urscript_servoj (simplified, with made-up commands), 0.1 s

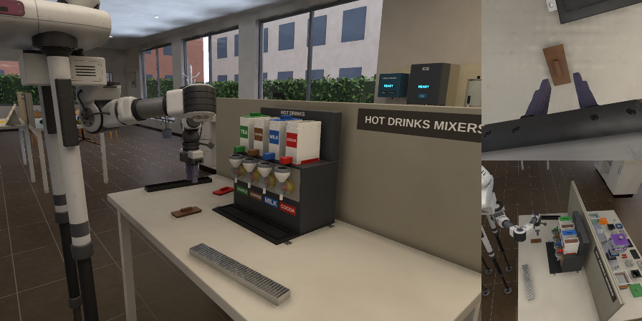R joints 63 99 -103 136 87 -75 72, 572 18 890, 0 -1 -100, 0 -100 1, 38. Torso joints 681. Base. Camera -32 -1114 1246, 59 78 -21, 80 -60 0
servoj([1.0941, 1.7348, -1.7938, 2.3714, 1.5238, -1.3030, 1.2639])
rq_move(167)
set_torso([0.681])
set_base([0.000, 0.000, 0.0000])

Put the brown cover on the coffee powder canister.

servoj([1.0418, 1.6416, -1.9494, 2.3788, 1.3369, -1.2638, 1.3583])
set_base([0.000, 0.000, -0.0001])
